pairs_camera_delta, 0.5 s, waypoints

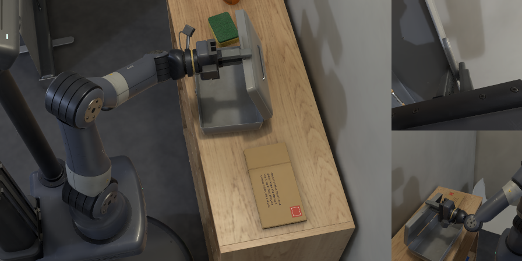R 126 -185 1607, 99 -12 -4, -9 -46 -88, 12. Camera 1554, -4 -47 -88

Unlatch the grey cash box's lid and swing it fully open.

position x=+53 y=-7 z=-3 rotation rx=-1.1 ry=-9.7 rz=+5.2 grip=-3
